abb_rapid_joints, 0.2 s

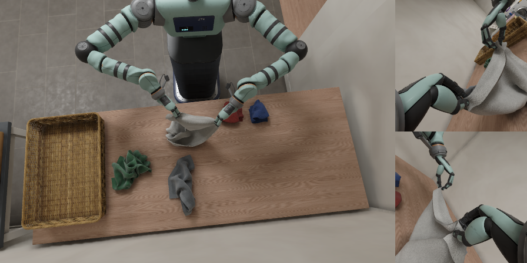R joints 82 73 -69 124 55 -46 71, 535 -105 217, 34 24 -91, 74 53 41, 1, tips 14 36 102, 18 50 105, 3 50 104. L joints 78 65 -60 108 72 -41 43, 584 90 219, 31 -28 -91, -67 61 -42, 0, tips 13 -36 103, 17 -49 105, 4 -47 105. Torso joints 212. Base. Camera 816 -5 1186, -20 0 -98, 5 100 -1
T_ROB_R: MoveAbsJ [82.2,73.2,-68.5,123.8,55.3,-46.0,71.0], vmax, fine, tool0;
T_ROB_R: g_MoveTo 1.4;
T_ROB_R: Set_thumb [14.2,36.0,102.5];
T_ROB_R: Set_index [17.9,49.8,105.0];
T_ROB_R: Set_middle [3.1,50.2,104.3];
T_ROB_L: MoveAbsJ [77.6,64.5,-60.2,108.5,71.7,-41.1,42.6], vmax, fine, tool0;
T_ROB_L: g_MoveTo 0.0;
T_ROB_L: Set_thumb [13.0,-35.8,102.9];
T_ROB_L: Set_index [16.8,-49.3,105.3];
T_ROB_L: Set_middle [3.6,-47.3,104.6];
Set_torso [212.4];
Set_base [0.0,0.0,0.0];

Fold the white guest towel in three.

T_ROB_R: MoveAbsJ [83.0,74.0,-67.7,123.6,56.0,-45.1,70.4], vmax, fine, tool0;
T_ROB_R: g_MoveTo 0.0;
T_ROB_R: Set_thumb [14.7,49.5,96.4];
T_ROB_R: Set_index [17.1,37.7,100.6];
T_ROB_R: Set_middle [3.6,46.2,102.3];
T_ROB_L: MoveAbsJ [78.0,65.3,-59.2,109.1,71.5,-41.2,43.7], vmax, fine, tool0;
T_ROB_L: Set_thumb [15.2,-50.5,95.8];
T_ROB_L: Set_index [16.5,-36.3,99.8];
T_ROB_L: Set_middle [4.0,-43.1,102.7];
Set_base [-0.1,-0.2,0.0];
